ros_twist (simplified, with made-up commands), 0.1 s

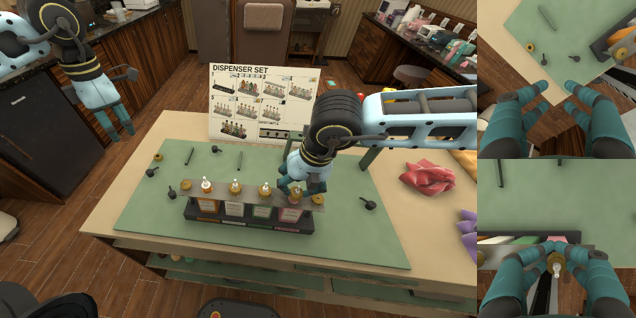R 401 -98 167, 15 1 -99, 1 -100 -1, 0, tips 18 -9 127, 19 3 125, -19 21 131, -19 -21 131. L 446 347 259, 0 1 -100, -65 -76 0, 23, tips 19 19 131, 19 -20 131, -19 -20 131, -19 20 131. Base. Camera 132 11 547, 66 9 -74, 13 -99 0

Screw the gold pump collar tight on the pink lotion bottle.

right_twist: {linear: {x: -0.012, y: -0.030, z: 0.002}, angular: {x: 0.00, y: 0.00, z: -1.89}}
right_gripper: {position: 0.000}
right_thumb: {thumb_x: 0.000, thumb_y: 0.000, thumb_z: 0.000}
right_index: {index_x: 0.000, index_y: 0.000, index_z: 0.000}
right_middle: {middle_x: 0.000, middle_y: 0.000, middle_z: 0.000}
right_ring: {ring_x: 0.000, ring_y: 0.000, ring_z: 0.000}
left_twist: {linear: {x: 0.000, y: 0.000, z: 0.000}, angular: {x: 0.00, y: 0.00, z: 0.00}}
left_gripper: {position: 0.023}
left_thumb: {thumb_x: 0.000, thumb_y: 0.000, thumb_z: 0.000}
left_index: {index_x: 0.000, index_y: 0.000, index_z: 0.000}
left_middle: {middle_x: 0.000, middle_y: 0.000, middle_z: 0.000}
left_ring: {ring_x: 0.000, ring_y: 0.000, ring_z: 0.000}
cmd_vel: {linear: {x: 0.000, y: 0.000}, angular: {z: 0.00}}
